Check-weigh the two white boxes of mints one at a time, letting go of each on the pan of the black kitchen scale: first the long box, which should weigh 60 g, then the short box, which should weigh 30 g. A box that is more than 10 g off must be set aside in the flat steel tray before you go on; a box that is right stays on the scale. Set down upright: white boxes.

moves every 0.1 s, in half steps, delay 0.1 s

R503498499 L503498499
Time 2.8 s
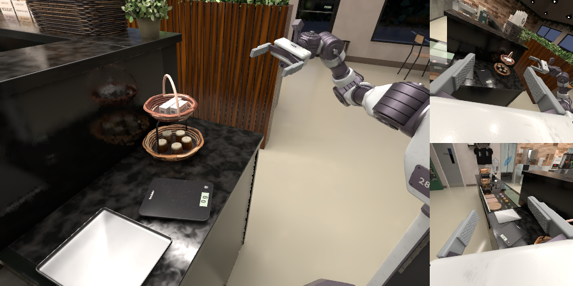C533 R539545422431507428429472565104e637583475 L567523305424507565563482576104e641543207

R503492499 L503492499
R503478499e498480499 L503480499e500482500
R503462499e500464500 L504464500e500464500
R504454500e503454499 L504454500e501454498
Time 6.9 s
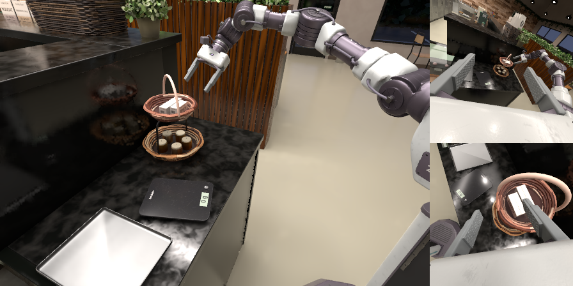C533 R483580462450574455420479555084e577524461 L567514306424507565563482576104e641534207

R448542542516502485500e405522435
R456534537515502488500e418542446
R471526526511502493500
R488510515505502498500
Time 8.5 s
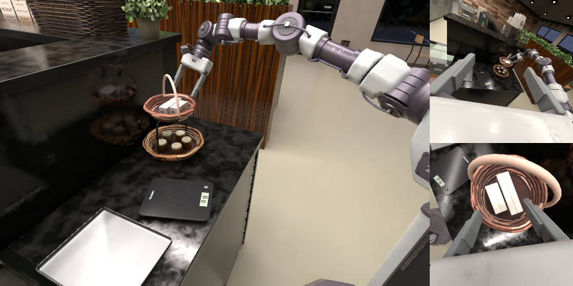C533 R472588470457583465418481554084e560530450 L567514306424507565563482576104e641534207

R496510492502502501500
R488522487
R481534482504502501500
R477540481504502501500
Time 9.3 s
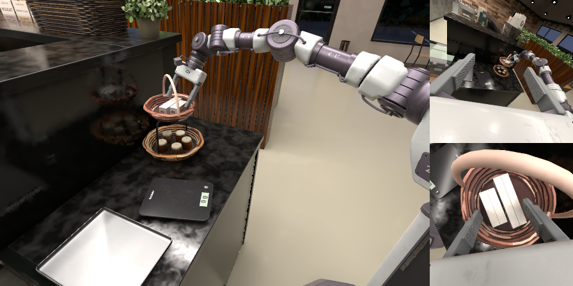C533 R466599466456584468419479555084e556537448 L567514305424507565563482576104e641534207

R500510494
hold
hold
hold
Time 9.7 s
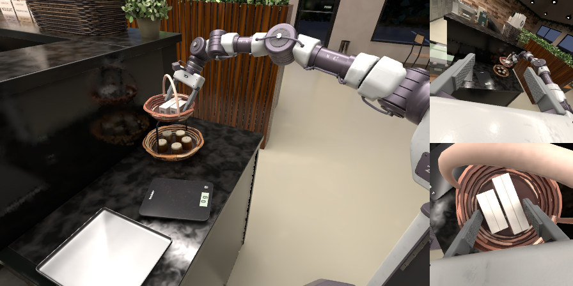C533 R465601466456584468419479555084e556538448 L567514306424507565563482576104e641534207

hold
hold
R503496497
hold
hold
R505496498
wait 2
R505498498500500500485
R503500497
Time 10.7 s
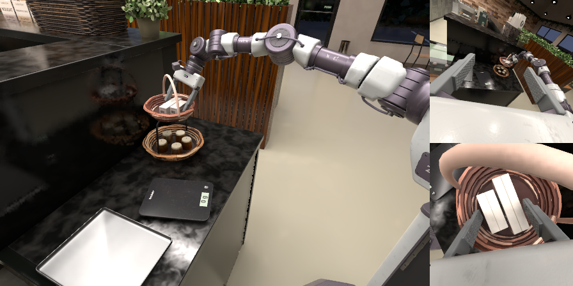C533 R465601465456584468419479555084e556538448 L567514306424507565563482576104e641534207

R503502499
hold
hold
R505498498
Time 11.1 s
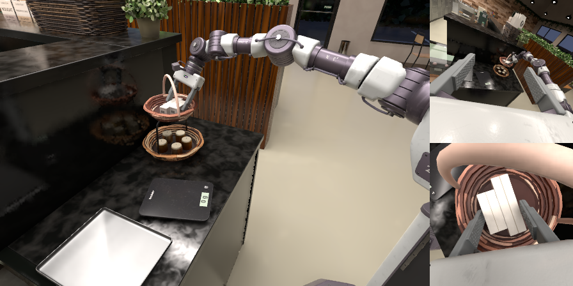C533 R464601465456584468419479555070e555539447 L567514305424507565563482576104e641534207

hold
hold
hold
R503496497500506500500
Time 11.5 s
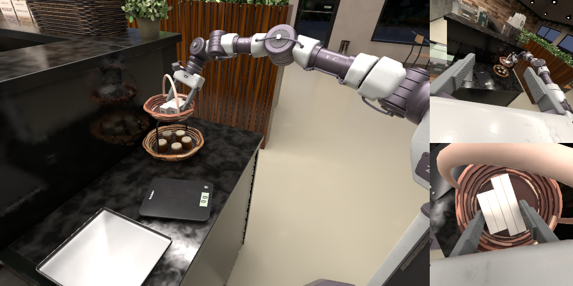C533 R465601465456584468419479555070e555538448 L567514306424507565563482576104e641534207

R501496496500514500500
R501494496500522500500
R501492496500528500500
R501492496500530500500
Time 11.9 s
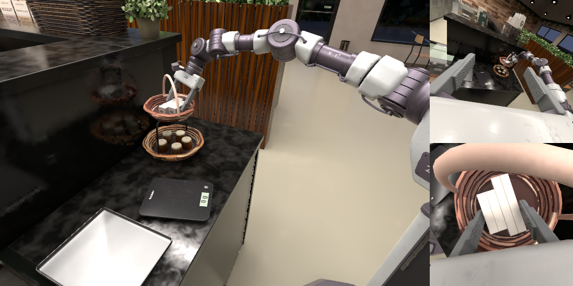C533 R464601465453584473427479565070e558533449 L567514306424507565563482576104e641534207

R500492494500532500500
R500494496502532501500
R497496497502534501500
R497498497500534500500
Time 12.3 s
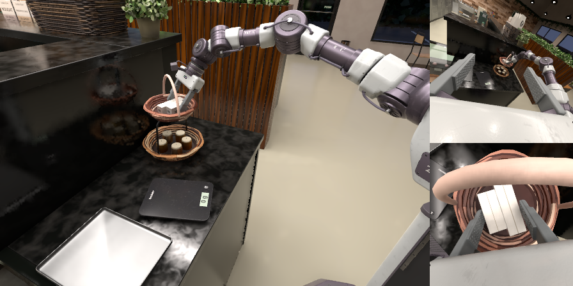C533 R463601465448584484442479579070e562528451 L567514306424507565563482576104e641534207

R497496497500532500500
R497496497500530500500e499498497
R497496497500528500500
R501498498500520500500
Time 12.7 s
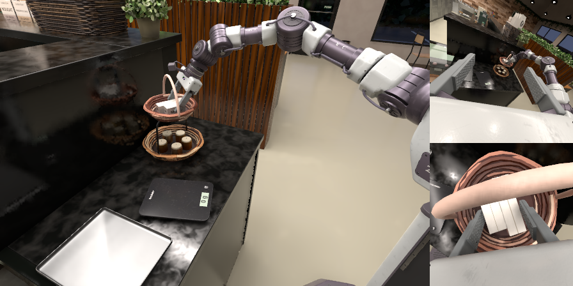C533 R462601464446584495459479589070e562527451 L567514306424507565563482576104e641534207

R501498498500514500500
hold
hold
hold
